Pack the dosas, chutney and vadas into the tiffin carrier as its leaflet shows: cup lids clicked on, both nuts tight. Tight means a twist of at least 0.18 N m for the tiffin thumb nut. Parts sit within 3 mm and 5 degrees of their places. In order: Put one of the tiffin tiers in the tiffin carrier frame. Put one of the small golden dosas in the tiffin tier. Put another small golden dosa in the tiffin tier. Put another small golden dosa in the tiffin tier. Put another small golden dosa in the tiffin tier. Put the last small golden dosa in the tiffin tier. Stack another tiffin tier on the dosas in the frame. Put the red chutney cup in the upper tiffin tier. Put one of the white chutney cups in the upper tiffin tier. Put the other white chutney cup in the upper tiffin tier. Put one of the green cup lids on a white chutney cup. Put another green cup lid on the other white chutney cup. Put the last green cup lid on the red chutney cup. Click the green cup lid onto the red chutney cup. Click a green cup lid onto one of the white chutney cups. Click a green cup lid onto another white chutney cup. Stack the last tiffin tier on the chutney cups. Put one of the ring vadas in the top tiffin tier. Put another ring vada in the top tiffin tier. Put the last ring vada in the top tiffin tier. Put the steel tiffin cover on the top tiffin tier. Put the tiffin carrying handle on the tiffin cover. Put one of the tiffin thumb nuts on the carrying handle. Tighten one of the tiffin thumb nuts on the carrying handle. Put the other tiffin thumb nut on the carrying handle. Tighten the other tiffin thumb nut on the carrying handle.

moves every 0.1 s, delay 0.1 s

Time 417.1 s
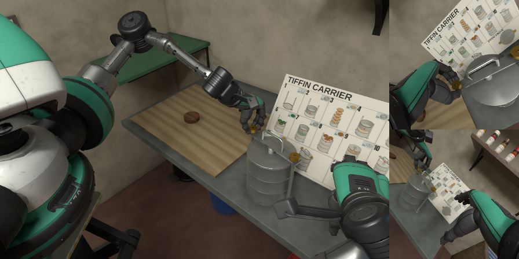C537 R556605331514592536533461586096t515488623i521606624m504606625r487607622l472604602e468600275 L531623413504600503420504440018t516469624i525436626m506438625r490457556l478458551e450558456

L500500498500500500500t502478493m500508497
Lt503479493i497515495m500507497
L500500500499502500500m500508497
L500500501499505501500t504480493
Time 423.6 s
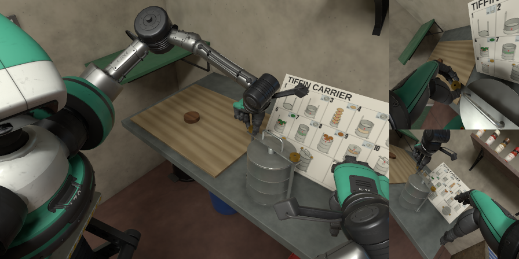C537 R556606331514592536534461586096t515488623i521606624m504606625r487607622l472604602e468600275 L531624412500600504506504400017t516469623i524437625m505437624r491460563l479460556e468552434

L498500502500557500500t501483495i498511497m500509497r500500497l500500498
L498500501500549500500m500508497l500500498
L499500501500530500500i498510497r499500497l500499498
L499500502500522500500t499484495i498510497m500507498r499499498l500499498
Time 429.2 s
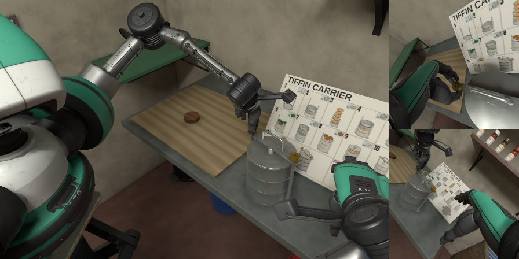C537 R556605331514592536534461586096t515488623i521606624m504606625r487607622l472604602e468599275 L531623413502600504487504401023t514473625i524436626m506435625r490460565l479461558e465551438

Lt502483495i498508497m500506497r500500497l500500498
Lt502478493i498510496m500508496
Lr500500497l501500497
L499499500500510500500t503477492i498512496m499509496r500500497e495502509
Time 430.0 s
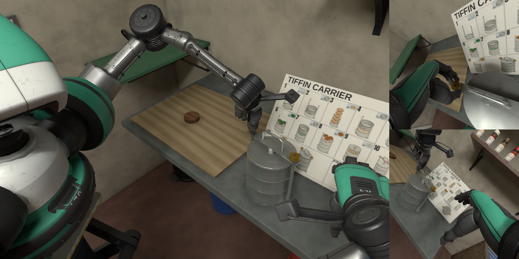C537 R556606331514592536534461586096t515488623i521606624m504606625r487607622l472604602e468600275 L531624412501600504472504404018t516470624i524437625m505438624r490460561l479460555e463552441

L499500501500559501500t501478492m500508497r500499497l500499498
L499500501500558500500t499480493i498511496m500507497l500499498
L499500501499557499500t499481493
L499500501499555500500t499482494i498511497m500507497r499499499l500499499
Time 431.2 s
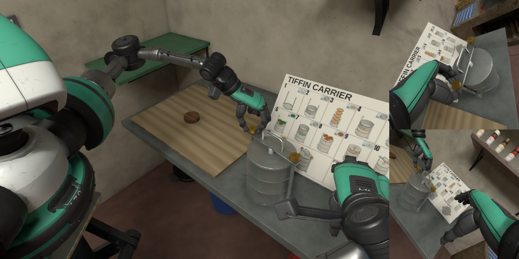C537 R556605331514592536534461586096t515488623i521606624m504606625r487607622l472604602e468600275 L531624413504600500401504515023t516472624i524433626m505435625r491458556l478459551e437577469

L500499499500444500500
L501499499501442500500
L501499499501442500500t500501500r500502503l501501503
L501499498501442500500t499501500m501499500
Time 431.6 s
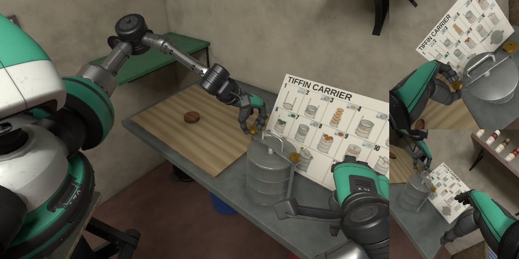C537 R556605331514592536534461586096t515488623i521606624m504606625r487607622l472604602e468600275 L531624413503600502418503442026t516473624i524432626m505433625r491458556l478459551e449558457

L500500498501441500500i500506500m501504501r499501509l501501508
L500500498500441500500
L500500498500452500500m500505500
L500499498500473501500t501491498i499504498m500503498r500499501
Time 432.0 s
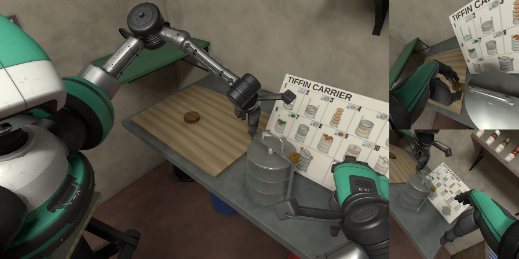C537 R556605331514592536534461586096t515488623i521606624m504606625r487607622l472604602e468600275 L531624413502600504487504401024t515475624i524436626m506435626r490460565l479461559e465551438

Lt502477493i498511496m500508495r500499498l500500498
Lt503471490i497514495m499512494r500500497
Li497515495m499512495r500500497l501500497
L499499500500510500500t503472489i497516494m499513494r500500497l501500497e495501509
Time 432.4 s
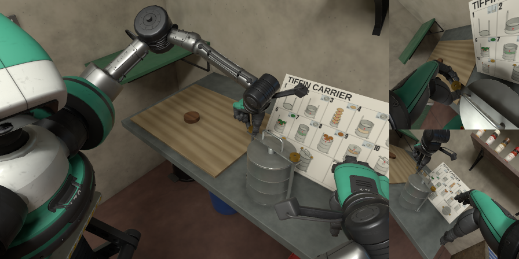C537 R556606331514592536534461586096t515488623i521606624m504606625r487607622l472604602e468600275 L531624412500600504510504401019t515470623i524437625m506437624r490460564l479461558e469551433

L498499501500532500500t503472489i497517494m500513494r500500497
L498499501500550500500t502475490i498516494m500512495r500500497l500500498
L498499502500557500500t501477492i498514495m501510496r500500497l500500498
L498500501500559501500t500479493i498513496m501508497l500500498
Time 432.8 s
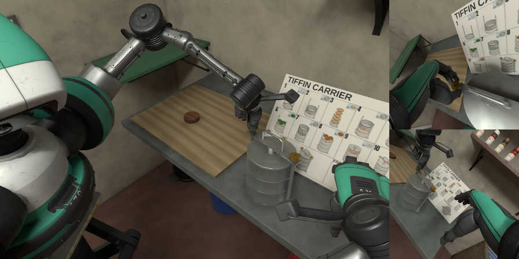C537 R556606331514592536534461586096t515488623i521606624m504606625r487607622l472604602e468600275 L531624412501600504473504404018t517470624i524437625m505438624r490460560l479461555e463551441

L499500501500559500500t499481493i497512496m500507497r500499497l500499498
L499500501500558500500t498483494i498511496m500507497l500499498
L499500501500557500500t498485495m500506497e461552542
L499500501500556500500t498486496i498510497r499499499l500499499
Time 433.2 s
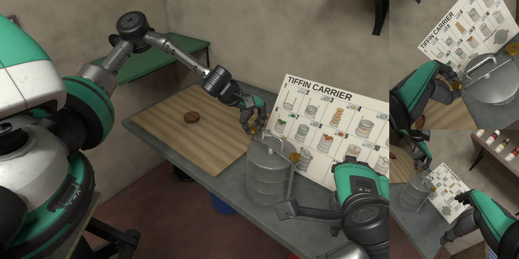C537 R556606331514592536534461586096t515488623i521606624m504606625r487607622l472604602e468600275 L531624413503600502411503454018t517470624i524437625m506438625r490459557l479460552e447561460

L499500501499553500500
L500500501499548499500t499488497i498509498m500506498
L500499501499531499500t500495499i500504499m500502499r501500500
L500499501500511499500t501500500i501500500m500499500l500501500
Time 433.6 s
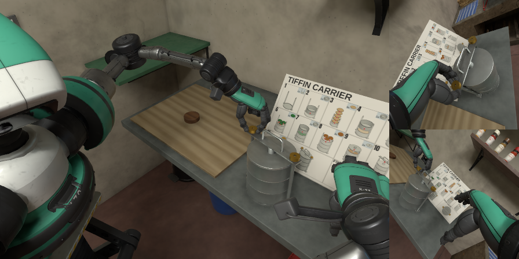C537 R556606331514592536534461586096t515488623i521606624m504606625r487607622l472604602e468600275 L531624413503600500404503526019t515470624i524436625m506437625r490458556l478459551e437578469

L499500500500486500500t500501500i500499500m500499500
L499500500500466500500t500501500i500498500m500498500
L499500500500453500500t500502500i500498500m500498500
L499499500500447500500t500503499i500498499m500498499
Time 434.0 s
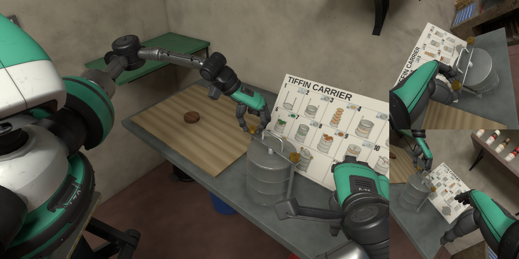C537 R556605331514592536534461586096t515488623i521606624m504606625r487607622l472604602e468600275 L531624413504600500401503515023t516472624i525434626m506434625r491459556l478460551e437576469

L500499499500444500500t500502499e534451468
L501499499501443500500m500499500
L501500499501442500500i499499500r499501502l501500502
L500499498501441500500t500500501r499501504l501502503
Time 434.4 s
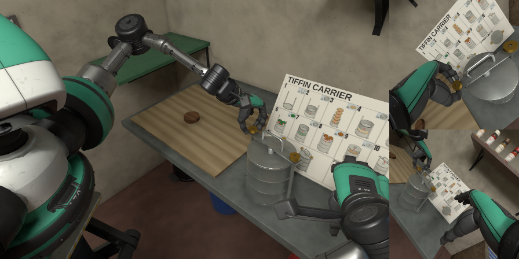C537 R556606331514592536534461586096t515488623i521606624m504606625r487607622l472604602e468600275 L531624413503600502418503442027t516474623i525432625m506432624r491459556l478460551e449559457

L500500498500441500500t499498502i499504501m500503501r499501509l501501508
L500500498500441500500t499498501i499504500
L500500498500452501500t500501500i500505500m500504500r500500505
L500500498500474501500t501496499i500502499m500501499
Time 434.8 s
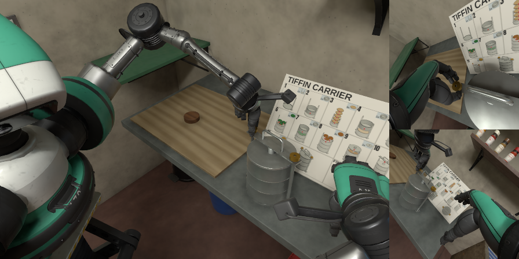C537 R556605331514592536534461586096t515488623i521606624m504606625r487607622l472604602e468600275 L531624413502600503487504401025t515474625i524435626m506434625r490460565l479461559e465551438

Lt502484496i499507498m500505497r500500498l500500498
L499499500500499500500t503472491i498513496m500511495r500500497
L499499500t504464484i497518493m499516493r500500497l501500497
Lt504466485r500500497l501499497
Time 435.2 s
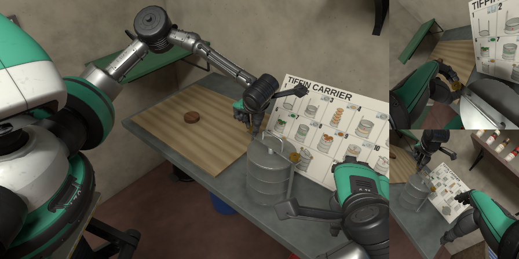C537 R556606331514592536534461586096t515488623i521606624m504606625r487607622l472604602e468600275 L531624412500600504510504401020t515471624i524436625m506437624r490460564l479461558e468552433

L499499501500510501500t503472489i497515495m499512495r500500497
L499499501500532501500t503480493i498512496m500508497r500500497l500500498
L499499501500550500500t502481494i498511497r500500497l500500498
L498499502500557500500l500500498e465509547
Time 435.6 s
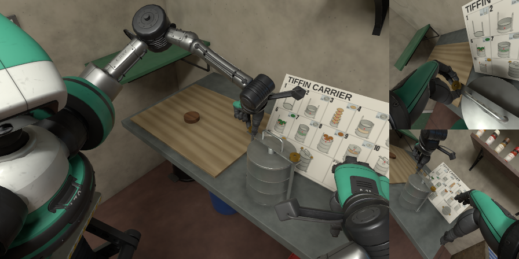C537 R556606331514592536534461586096t515488623i521606624m504606625r487607622l472604602e468600275 L531624412500600504492504400019t515470624i523436625m505438624r490460561l479460555e466551437

L498500502500558500500t501479493r500499497l500499498
L499500501500559500500t500480493m500507497l500499498
L499500501500558500500t499481494m500506498
L499500501500557500500r500499499l500499499
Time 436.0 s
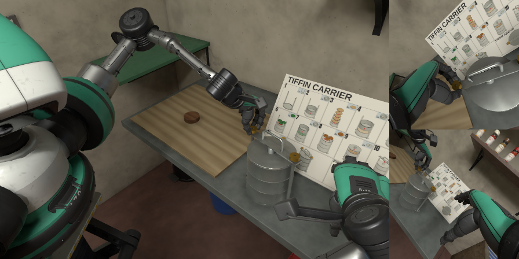C537 R556606331514592536534461586096t515488623i521606624m504606625r487607622l472604602e468600275 L531624413503600503422504438019t517470624i523436625m506438624r490459557l478459552e451557456

L499500501500555500500i499512496l500499499
L500500501499552500500t499482494r500498499
L500500501499548500500t499486496i499510497m500506498
L500500500499532500500t500495499i499503499m500502499r499500500
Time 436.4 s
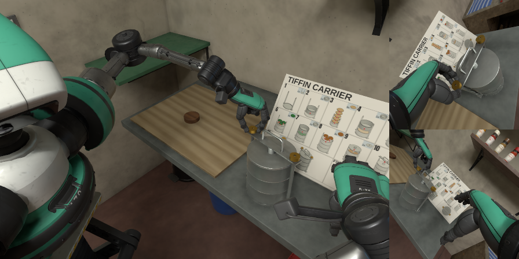C537 R556606331514592536534461586096t515488623i521606624m504606625r487607622l472604602e468600275 L531624413503600501401503510019t516470624i524436625m506437625r490458556l478458551e438575468

L500500500499511500500t501500500i499499500m500499500r500501501
L499500500500485500500t501501500i499498500
L499500500500465500500t500501500i500498500m500498500
L499500500500453500500t500502500i500498500m500498500e515471489
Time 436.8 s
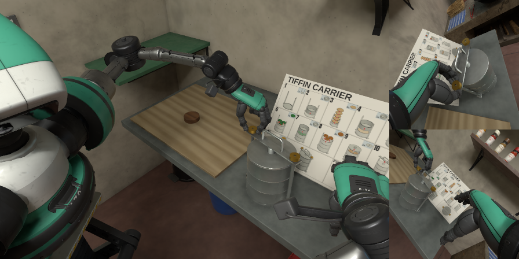C537 R556605331514592536534461586096t515488623i521606624m504606625r487607622l472604602e468600275 L531624413504600500404504529023t516472624i524434626m506435625r490458557l478458551e436578469

L499500499500447500500t500503500i500497500m500498500
L500499499500444500500t500502500m500498500
L500499499501442499500l500501501
L501499499501441500500m500499500r500501502l500502504
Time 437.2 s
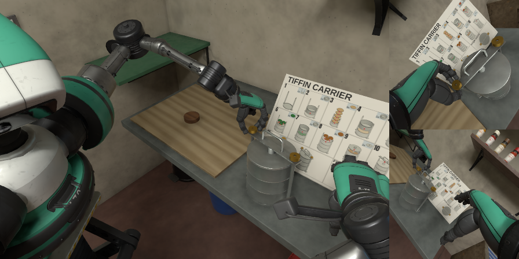C537 R556605331514592536533461586096t515488623i521606624m504606625r487607622l472604602e468599276 L531624413503600501408503460028t516474624i524431626m506433625r490458557l478458551e445563462

L501499499501441500500t499501500i500501500r500501506l500501503
L501499499500441500500t499495500i500506500m500504500r500501509l501501507
L500500498500441500500t499498500l501501506
L500500498500452500500t500500499i500506500m500504500
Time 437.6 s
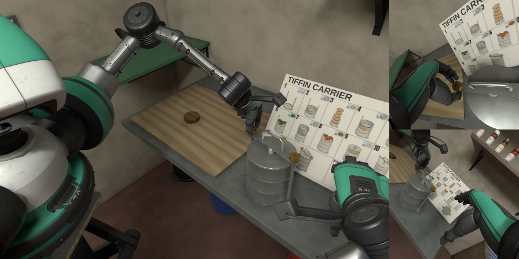C537 R556606331514592536534461586096t515488623i521606624m504606625r487607622l472604602e468600276 L531624413502600503467504406027t515475624i524432626m506433625r490460563l478460555e461551443

L500500498501474501500t501496499i500501499m501500500l500500501
L500499499500491501500t502485496i499506498m500504498r500500498l500500498
Lt503473491i498511496m500510495r500500497
L499499500500500500500t504465485i497517493m499516492l501500497
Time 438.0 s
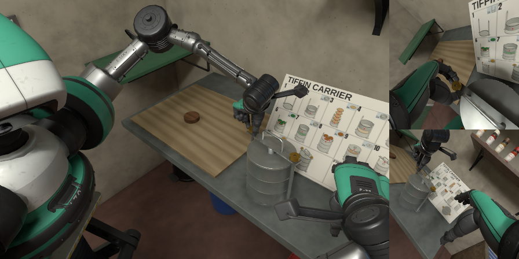C537 R556606331514592536534461586096t515488623i521606624m504606625r487607622l472604602e468600275 L531624412500600504510504401021t515472624i524436625m506436625r490460566l479461559e468551433

L499499501500511500500t504468486m499515493r500500497
L499499501500532500500t504474490i498515495m499512495r500500497l501499497e483498523
L499499501500550500500t503480494i499512497m500509497r500500497
L499499502500557500500t503479493r500500497l500500498
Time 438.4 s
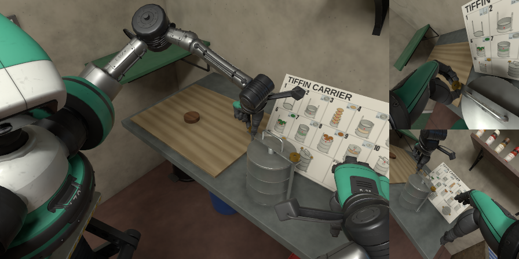C537 R556606331514592536534461586096t515488623i521606624m504606625r487607622l472604602e468600276 L531624412500600504491504400018t514470623i523436625m505437624r491460562l479461556e466551437

L499499502500558500500t502478492i498513496r500500497l500500498
L499500501500558500500
L499500500500558500500t501479493i498512496m500507497r499499498l500499498e458543549
L499500500500557500500t501481494i499511496
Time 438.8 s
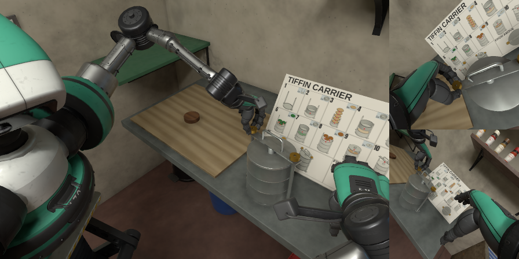C537 R556605331514592536534461586096t515488623i521606624m504606625r487607622l472604602e468600276 L531624413503600503422504438019t516470624i523436625m506438624r491460559l479460553e451556455

L499500501499555500500t500482495m500507497r500499498
L500500500499552500500t500483495r500499499l500499499
L500500500499547500500t500486496i499509497m500506497
L500500500499531500500t500495498i499503499m500503499
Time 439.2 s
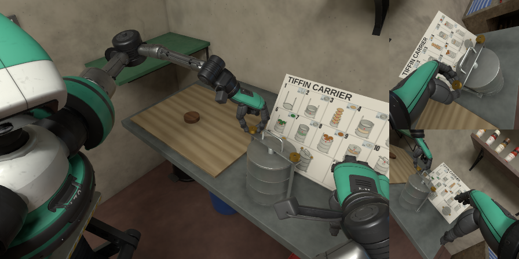C537 R556605331514592536534461586096t515488623i521606624m504606625r487607622l472604602e468600275 L531624413503600500401503511019t515470624i524436625m506437625r490459557l479459551e437575468

L500499500499511500500t501500500i500499500m499500500r500501501l500501501
L499500500500486500500t501501500i500498500m500499500
L498500499500465500500t501501500i500498500m500498500
L499500499500452500500t501502500i500498500m500498500e515471489
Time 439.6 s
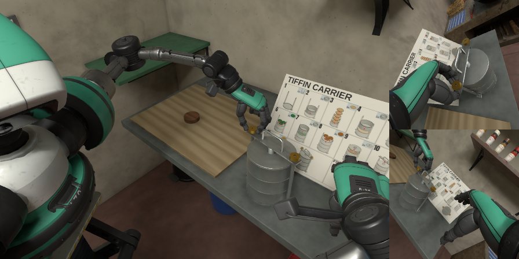C537 R556606331514592536534461586096t515488623i521606624m504606625r487607622l472604602e468600275 L531624413503600499405503530023t515472624i524434625m506435625r490459557l478459552e436578469

L500499500500447500500i500497500m500498500
L500499500501444500500
L500499499501442499500t500501500i500499500r500500501
L501499499501441499500r500500502l500500503
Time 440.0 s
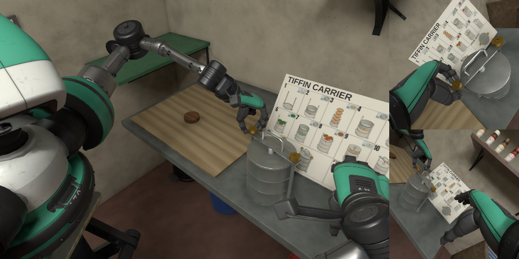C537 R556605331514592536534461586096t515488623i521606624m504606625r487607622l472604602e468600275 L531624413503600501408503460027t516473624i524431625m506432625r490460558l478460552e445563462

L501499499501441500500t499501500m500499500r500499504l501501503
L501499499501441500500t499496500i500505500m500505500r500500508l501501507
L501499498501441500500t500501500m500505500r500500506
L500499498501452500500i500505500m500505500
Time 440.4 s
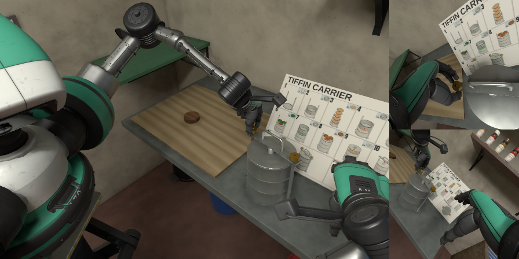C537 R556605331514592536534461586096t515488623i521606624m504606625r487607622l472604602e468600275 L531624413502600503467504406027t515474624i524432625m506433625r490459562l479461556e461551443

L500499499500473500500t501497500i499501500m500501500
Lt501483496i499506498m500506497r500500498l500500499
Lt503469489i498513495m499513493r500500497l500500497
Lt503468487i498514495m499514493
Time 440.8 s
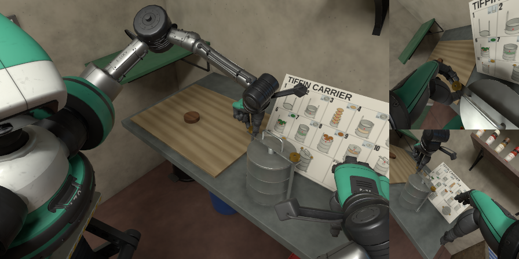C537 R556606331514592536534461586096t515488623i521606624m504606625r487607622l472604602e468600275 L531624412500600504510503401021t515472624i524436625m506436625r490460565l479461559e468551433

L499499500500510501500t503467486i497516494m499516493r500500497l501500497
L499499501500532501500t503469487i497515495m500514494r500500497
L499500501500550500500t502471488l501499498
L498500501500557500500t502473490i498513496m501512495r500500497l500500498e466508546
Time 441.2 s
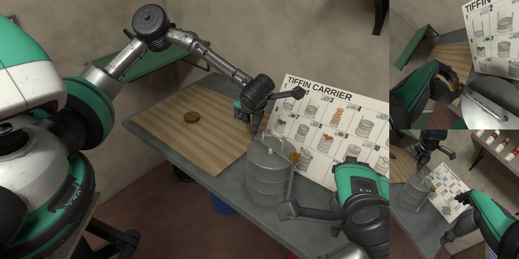C537 R556606331514592536534461586096t515488623i521606624m504606625r487607622l472604602e468600275 L531624412500600503492503400018t516470624i523437625m505438624r490460561l479461556e466550437

L498500501500558500500t501476491i499512496m500510496l500500498
L499500501500559500500t501479493i499511497r500499497l500500498
L499500501500558500500t500481494i498510497m500509497l500499498
L499500501500557500500t500483495i498509497m500508497
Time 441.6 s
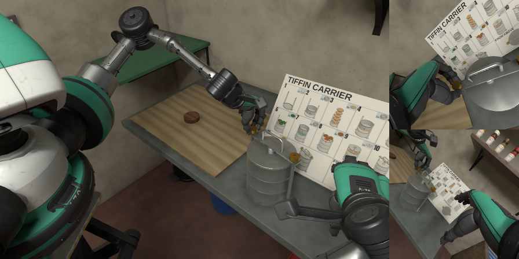C537 R556606331514592536534461586096t515488623i521606624m504606625r487607622l472604602e468600276 L531624413502600502422503438018t516470624i524437625m506438625r491460558l479460553e451557455

L499500501500555500500t499485495i498508497m500507497r499499499l500499499
L500501501499553500500t499486496r499499499l500499499
L500500501499548500500t500489497i499507498m500506498
L500500501499531499500t500496499i500503499m500503499
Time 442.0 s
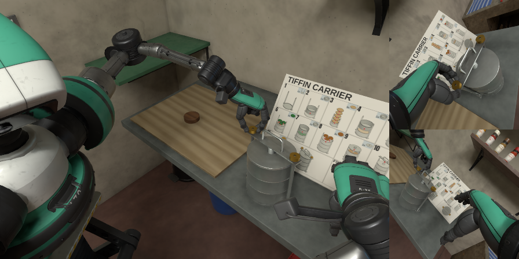C537 R556606331514592536534461586096t515488623i521606624m504606625r487607622l472604602e468600275 L531624413503600501401503510019t515470624i524436625m506437625r490458557l478459552e438574468

L500500500499511499500t501500500i500499500m500500501r501501501l500501501
L499500500500486500500t501501500i500498500m500499500
L499500500500465501500t500501500i500498500m500498500e508486495
L499500500500454500500t500502500i500498500m500498499
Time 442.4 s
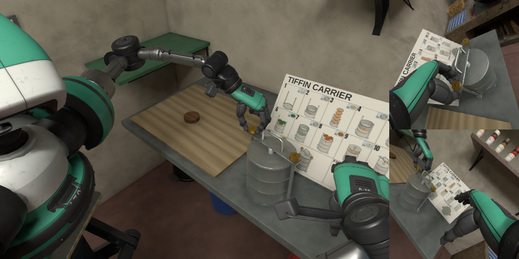C537 R556605331514592536534461586096t515488623i521606624m504606625r487607622l472604602e468600275 L531624413504600500405504530022t515472624i524434625m506435626r491459557l478459552e436578469

L499500499500452499500t500503500i500498500m500497500
L500499499500451499500i500498500m500498500
L500499499500451500500
L500499499500451500500i499500500m500499500r499500503l501501503
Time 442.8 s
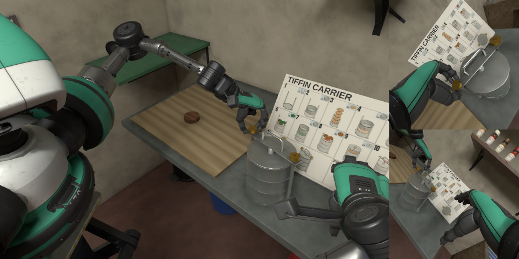C537 R556605331514592536534461586096t515488623i521606624m504606625r487607622l472604602e468600275 L531624413504600501406504465028t515474624i524432625m506432625r491459557l478460552e444564463

L501499499501451500500t500498500i499502500m500502500r499501509l501501507
L501499499501451500500t500496500i499504500m500505500
L500500498500453501500i500504500r500500505
L500500499500469501500t500501500i500504500m500504500
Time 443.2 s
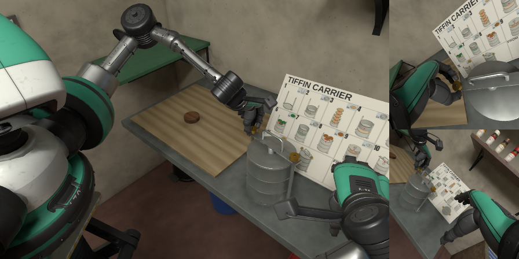C537 R556605331514592536534461586096t515488623i521606624m504606625r487607622l472604602e468600275 L531624413503600503450504413025t515473624i524433625m506434625r490460565l479461558e458552446

L500500499500487501500t500496499i500501500m500502499
L499499500t502482495i499507498m500509496r500500498l500500499
L499499500500499500500t504469488i498513495m500514493r500500497l500500497
Lt504467486i498515494m499516492r500500497
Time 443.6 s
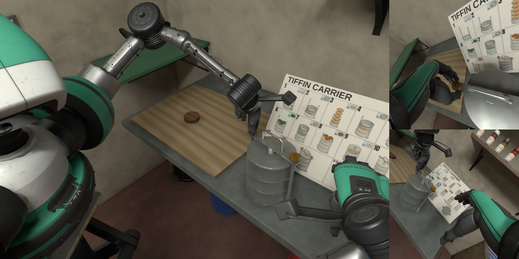C537 R556606331514592536534461586096t515488623i521606624m504606625r487607622l472604602e468600275 L531624412501600504476504403020t515471624i524435625m506437625r490460566l479461559e463550440

L500499500500500500500t504469487i498515495m499515493r500500497l501500497
L500499500500502500500t504472489r500500497
L500499501500517500500t504473490i498514496m500513495r500500497l501499498
L500499501500535500500t503476491i498513496m500512495r500500497l500500498
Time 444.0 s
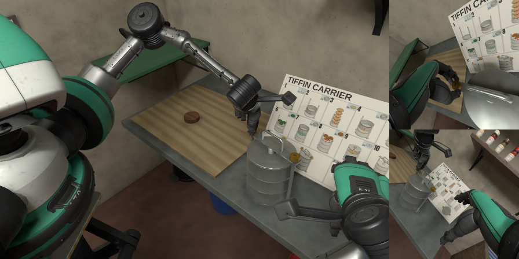C537 R556605331514592536534461586096t515488623i521606624m504606625r487607622l472604602e468600275 L531624412501600504475504403018t515469624i524436625m505438624r490460562l479460555e463550440

L500499501500546500500t502478492i498511496m500510496l500500498
L499499501500549500500t502481493i498509497m501509496r500499497l500500498
L499500501500549500500t502483495m501507497l500499498
L500500500500548500500t501484495i499508497e466541540
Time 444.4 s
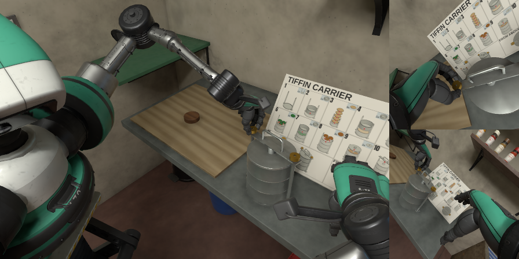C537 R556605331514592536533461586096t515488623i521606624m504606625r487607622l472604602e468600276 L531624413503600503427504432018t516470624i524436625m506438625r490460558l479460553e452554453

L500499500500548500500t500483495i499509497r499499499l500499499
L500500500499549500500l500499499
L500500500500549500500t500480493i498510497m499509496r500499499
L500499500500546500500t500484495i499508498m499507497
